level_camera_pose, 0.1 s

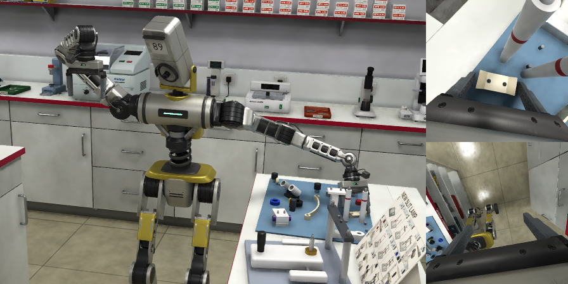R -434 363 1803, 0 100 0, -99 0 17, 110. L 608 819 1906, 11 87 -49, -98 0 -22, 92. Base. Camera 846, 1 28 96, 100 -4 0
R391591701500600500401500517110 L652705726511587451402500478092 B500500500

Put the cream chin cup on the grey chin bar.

L652705726512587452403501478052
